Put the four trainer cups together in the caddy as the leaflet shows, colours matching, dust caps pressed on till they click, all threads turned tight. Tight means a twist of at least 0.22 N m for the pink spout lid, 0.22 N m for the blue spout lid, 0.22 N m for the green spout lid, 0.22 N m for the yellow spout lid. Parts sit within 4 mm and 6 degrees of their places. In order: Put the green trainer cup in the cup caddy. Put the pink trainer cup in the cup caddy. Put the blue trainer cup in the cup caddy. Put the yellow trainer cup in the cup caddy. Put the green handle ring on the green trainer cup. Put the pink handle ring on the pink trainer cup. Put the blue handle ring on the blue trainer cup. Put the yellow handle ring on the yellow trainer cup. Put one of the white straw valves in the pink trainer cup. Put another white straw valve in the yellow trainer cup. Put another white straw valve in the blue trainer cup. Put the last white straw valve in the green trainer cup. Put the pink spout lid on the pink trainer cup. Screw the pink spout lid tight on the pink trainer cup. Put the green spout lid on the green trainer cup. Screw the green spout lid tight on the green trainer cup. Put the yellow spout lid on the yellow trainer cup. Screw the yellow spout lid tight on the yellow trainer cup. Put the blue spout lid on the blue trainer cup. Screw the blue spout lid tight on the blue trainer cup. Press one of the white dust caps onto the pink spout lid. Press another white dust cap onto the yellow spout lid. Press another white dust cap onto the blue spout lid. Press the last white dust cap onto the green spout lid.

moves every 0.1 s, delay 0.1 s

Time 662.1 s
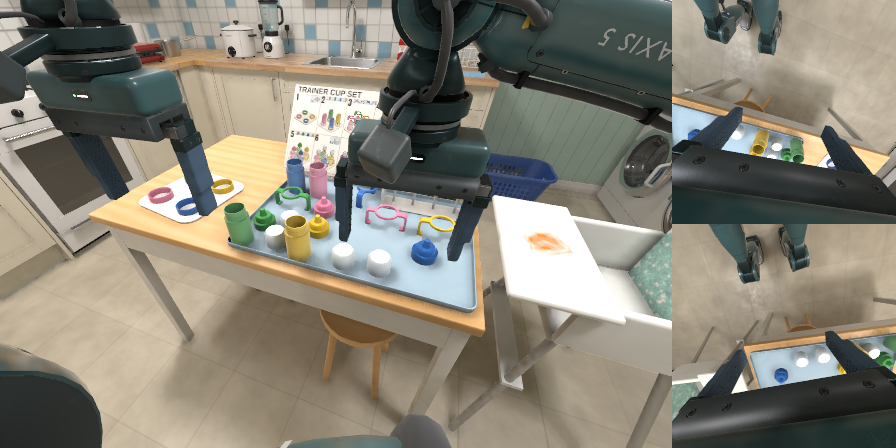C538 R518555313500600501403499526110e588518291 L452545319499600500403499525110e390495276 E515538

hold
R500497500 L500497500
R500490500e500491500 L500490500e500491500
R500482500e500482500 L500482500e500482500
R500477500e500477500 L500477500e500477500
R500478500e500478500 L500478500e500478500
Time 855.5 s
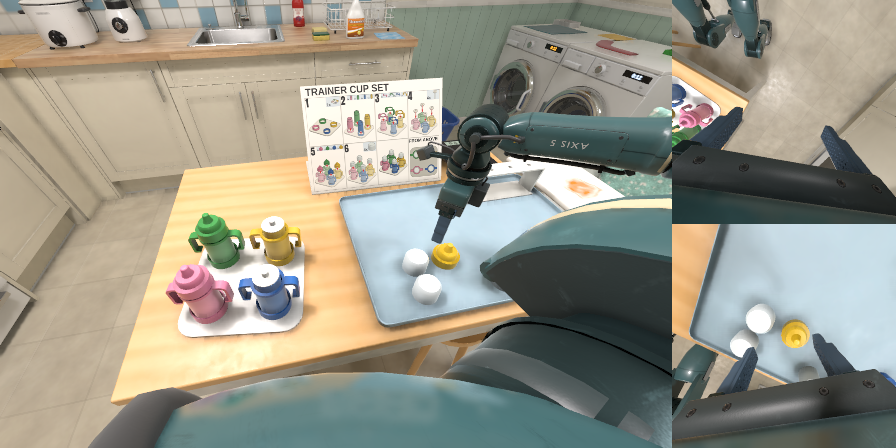C545 R562609357500600500552500586077e615537305 L394545236500600500415500447110e390516166 E468545

R508519500
R501511500
hold
hold
hold
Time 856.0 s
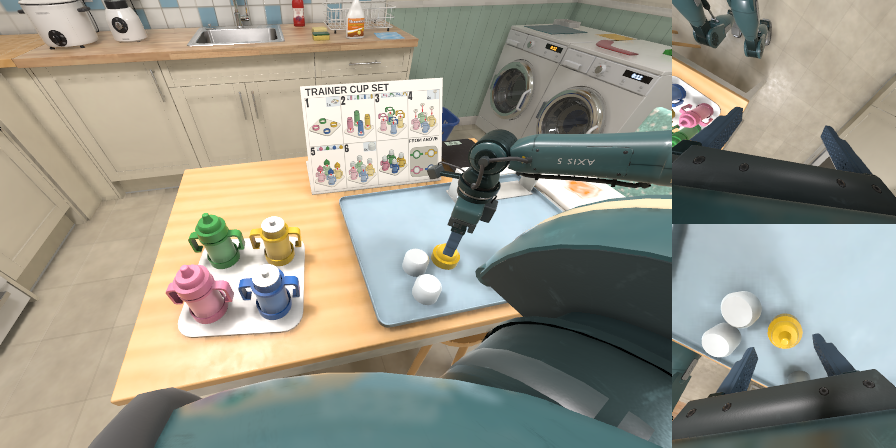C545 R566616357500600500550500587077e615537305 L394545236500600500415500447110e390516166 E468545

hold
R500507501
R500516501
R501528500
R501535500
R500530500
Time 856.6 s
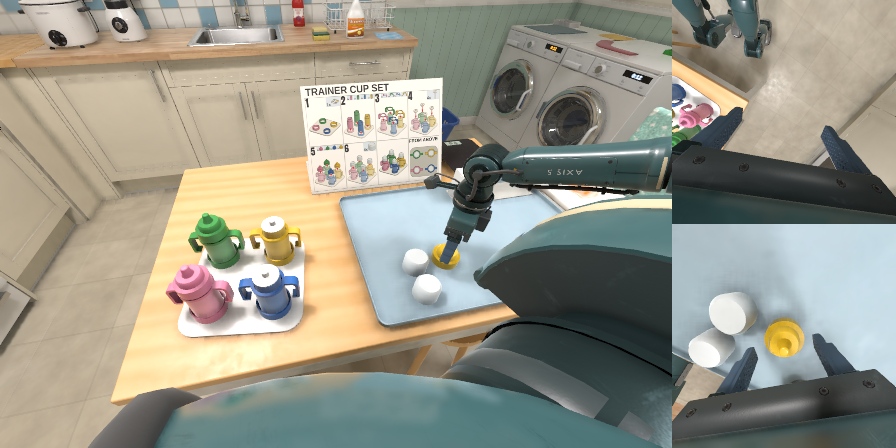C545 R566625357500600500550500587077e614538308 L394545236500600500415500447110e390516166 E468545

R500520500
R500510500
hold
R500500500500500499500
R500500500
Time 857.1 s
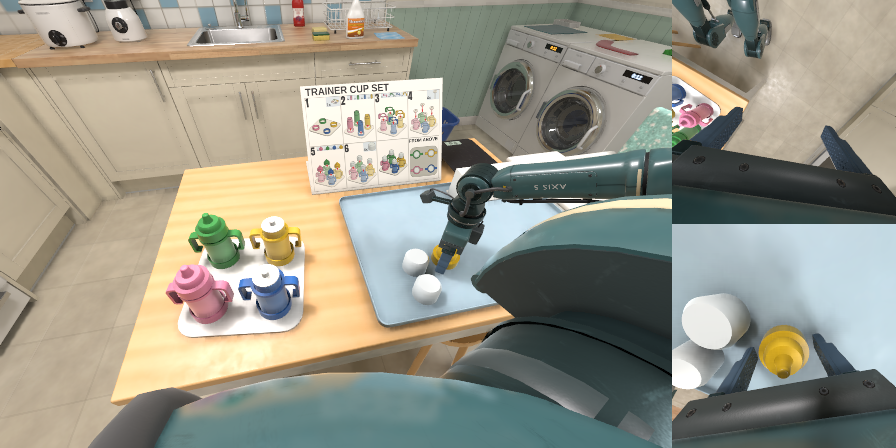C545 R566633357500600500550500587077e612541311 L394545236500600500415500447110e390516166 E468545

hold
hold
R500500500500500500460
R500500500500500500460
R500500500500500500460
R500500500500500500460
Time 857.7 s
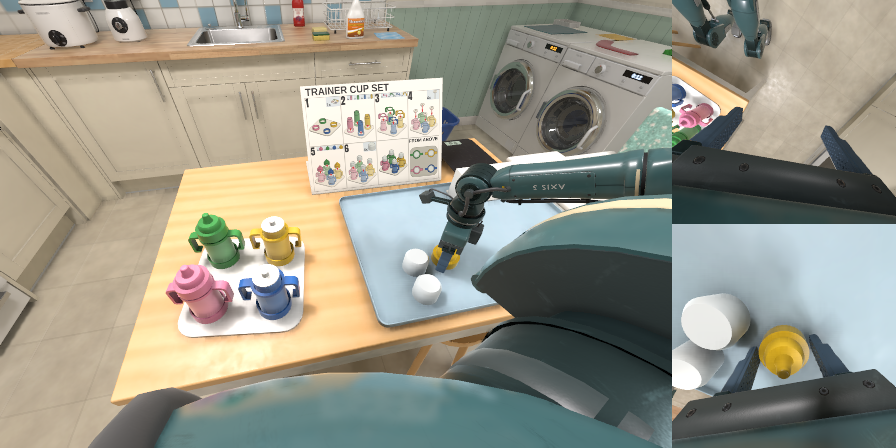C545 R566633357500600500550500587064e612541311 L394545236500600500415500447110e390516166 E468545

R500500500500500500490
R500500500500500500490
R500499500500500500490
R500492500
R499482500
R495467501500499500500
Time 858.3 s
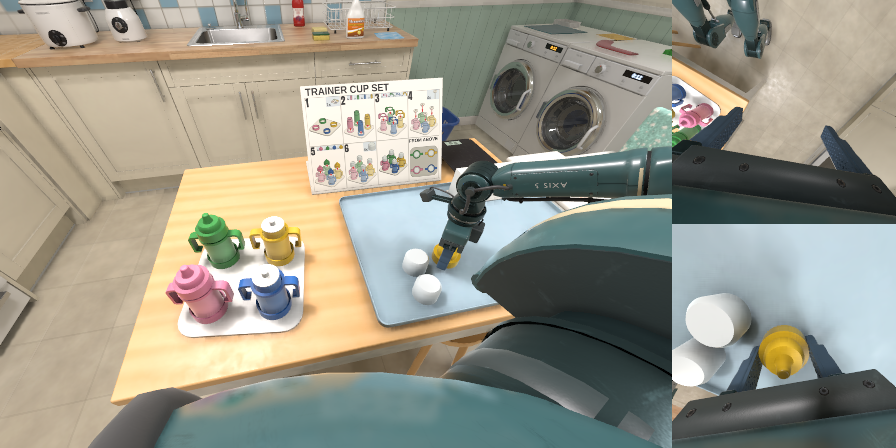C545 R566630357500600500550500587059e613541310 L394545236500600500415500447110e390516166 E468545

R489455501500497500500
R475449501500488500500
R462451501500477500500
R449461502499464500500
R443474502499454500500
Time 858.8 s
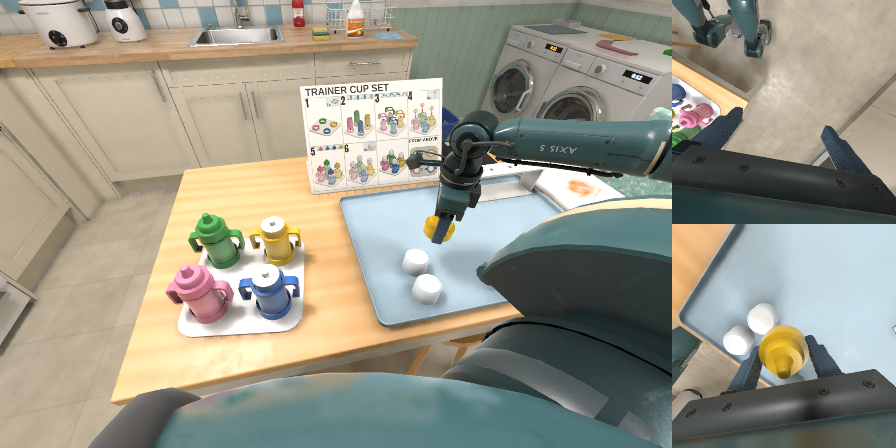C545 R550605358500600500520500598059e610542314 L394545236499600500415499447110e390516166 E468545

R442484502500448501500e468519539
R445490502500447501500
R449492502500446500500
R450493502500445500500
R452493502500447501500
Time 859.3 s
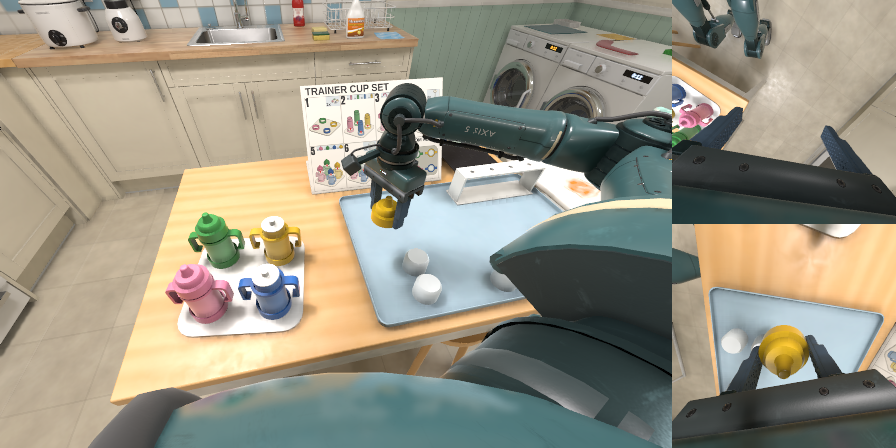C545 R521598358501600500429500571059e591550332 L394544236499600500415499447110e390516166 E468545

R453493502500446501500
R451493502500445501500
R450493502500446501500
R449493502500446500500e452497517
R447493502501447500500
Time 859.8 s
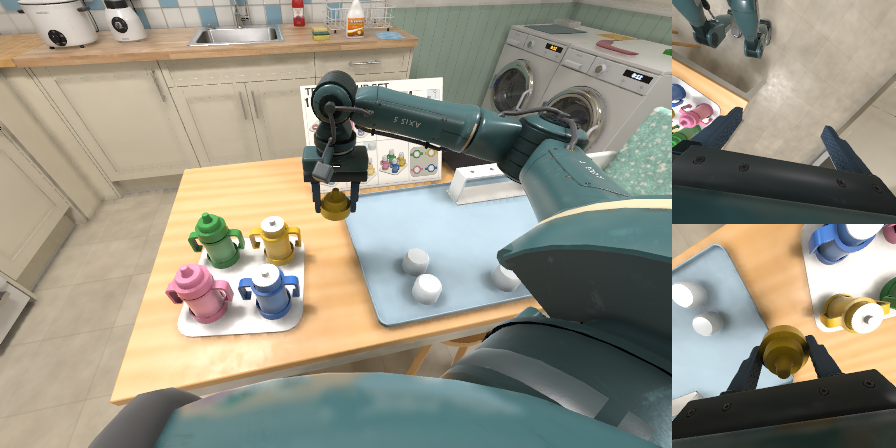C545 R495595359500600500402500479059e567552343 L394544236499600500415499447110e390516166 E468545

R442492502501448501500
R439494502500451501500
R446500502500463501500
R458507501500477501500
R478512501501490501500
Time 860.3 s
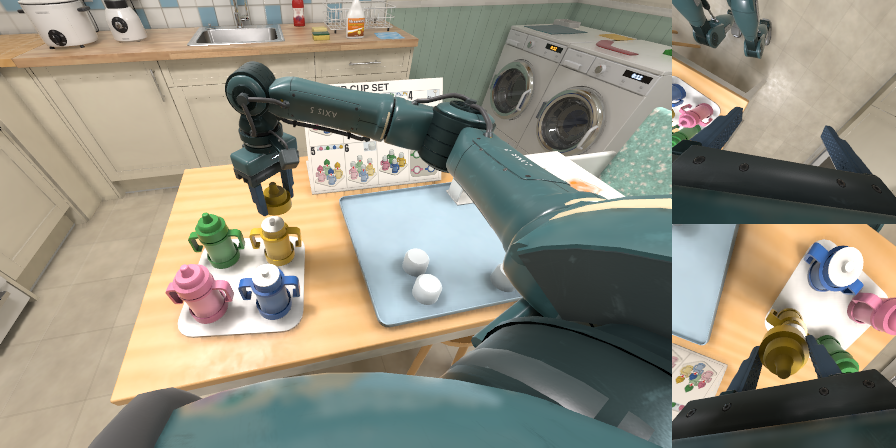C545 R469593360500600500440500420059e543550346 L394545236499600500415499447110e390516166 E468545

R492514501
R499511500500500500500
hold
hold
hold
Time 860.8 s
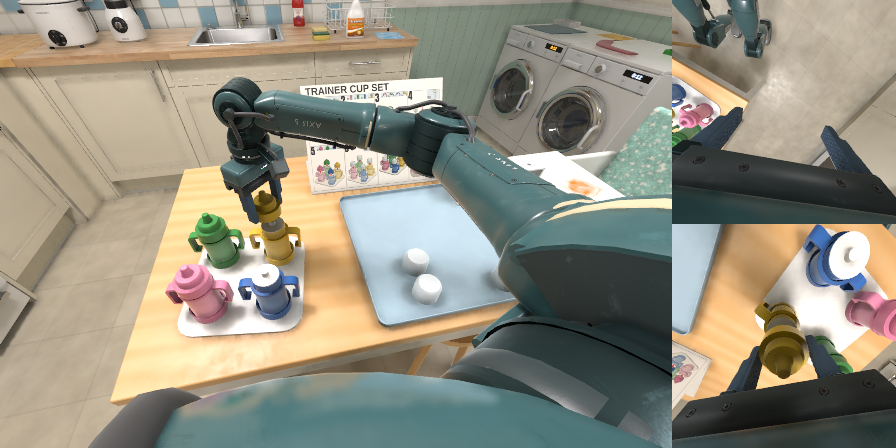C545 R464598360500600500445500417059e538552346 L394544236500600500415500447110e390516166 E468545

R501500501
hold
hold
hold
R503505499500492500500
R505511498500485500500
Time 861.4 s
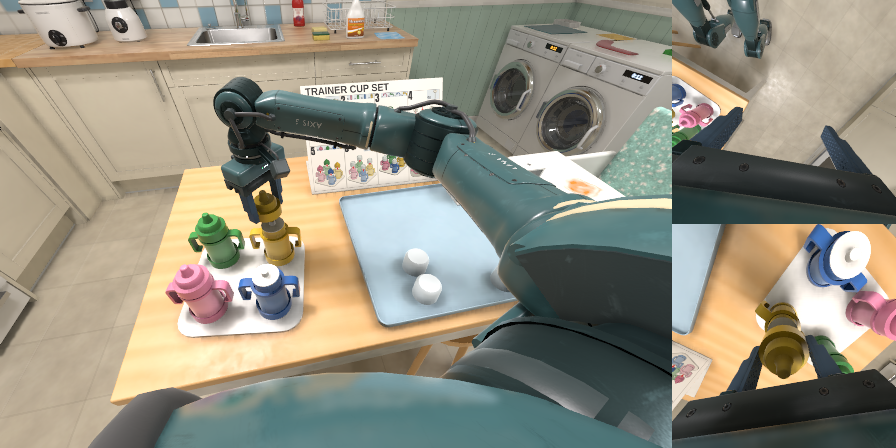C545 R465598360500600500446500416059e538552346 L394544236500600500415500447110e390516166 E468545

R505516498500486500500
R503518498500491500500
R502516499
R501512500500498500500
R500510500
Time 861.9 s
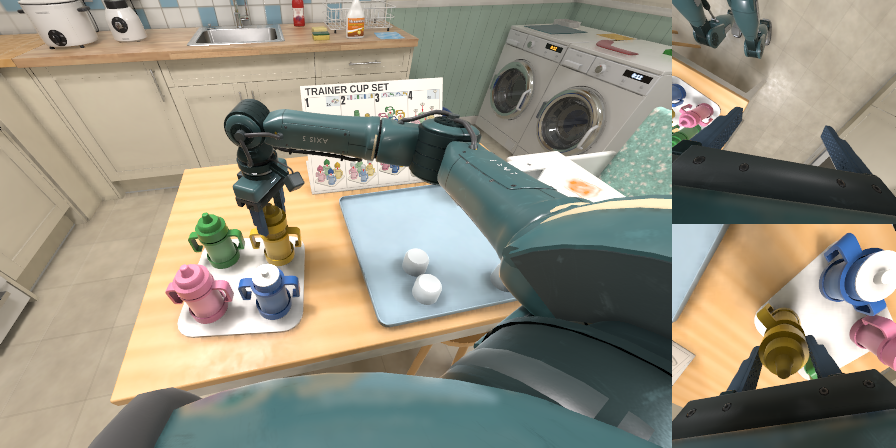C545 R466607359500600500462500407059e540556345 L394544236500600500415500447110e390516166 E468545

R500509500
R500505500
hold
hold
R500504500499517500500
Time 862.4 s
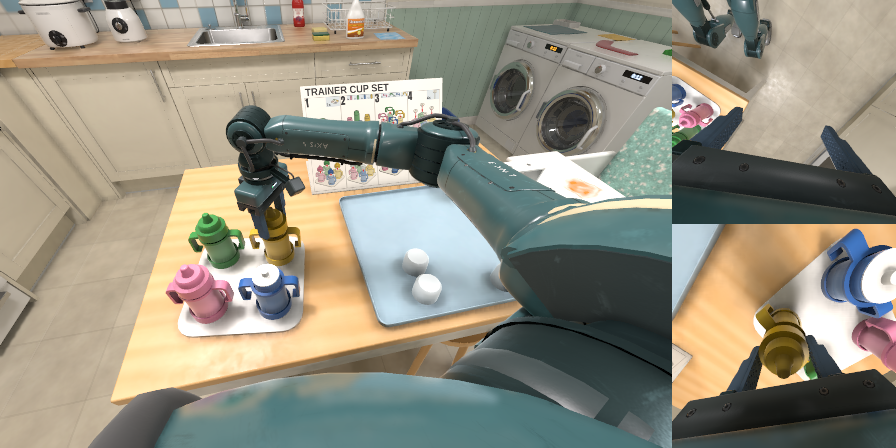C544 R466608360500600501462501407059e540556345 L394545236499600500415500447110e390516166 E468545

R500504500499535500500
R500505500500548500500
R500505500500556500500
R500505500500560500500
R500505500500560500500
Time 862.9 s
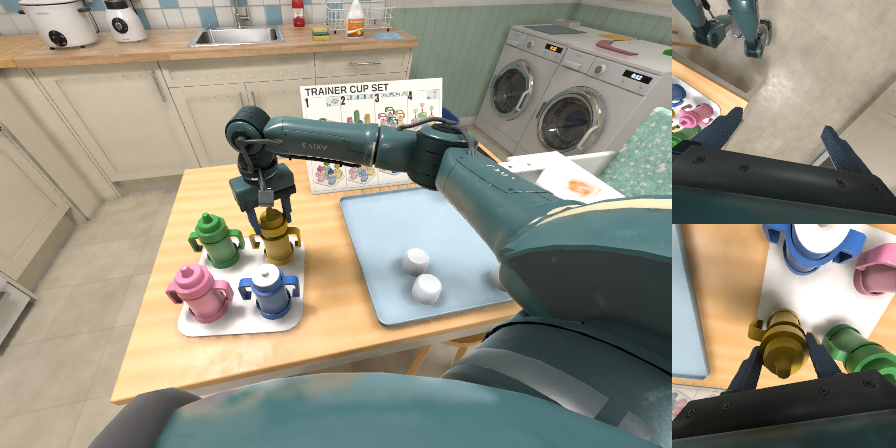C544 R466608360500600501405501468059e540558345 L394544236500600500415500447110e390516166 E468545

R500504500500560501500
R500504500500561501500
R499504500500559500500
R499504501500560500500
R499504501501560500500e498510497
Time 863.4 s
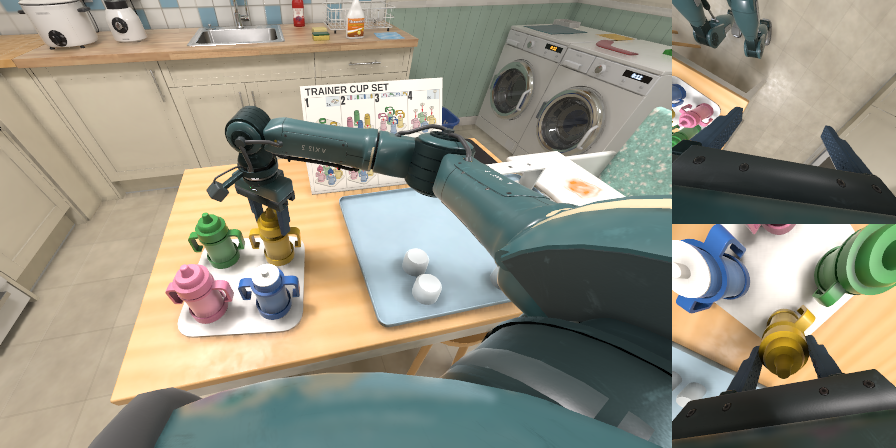C545 R466608359501600500420501560059e539560344 L394544236499600500415500447110e390516166 E468545

R500504501501560500500e499513496
R500504501501561500500e499510497
R500504501501560500500e500509497
R500504501501560500500
R500504501501560500500
